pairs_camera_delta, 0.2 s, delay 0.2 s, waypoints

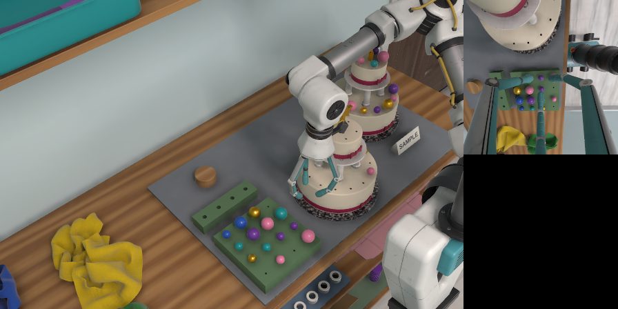R 190 87 1272, -1 68 73, 12 72 -68, 39, tips 0 -26 199, 22 13 199, -23 13 199. Camera 1158, -4 -70 -71

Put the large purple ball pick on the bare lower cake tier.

position x=-102 y=+66 z=+21 rotation rx=-0.2 ry=-0.4 rz=+0.4 grip=-1 thumb thumb_x=+0 thumb_y=+0 thumb_z=+0 index index_x=+0 index_y=+0 index_z=+0 middle middle_x=+1 middle_y=+0 middle_z=+0
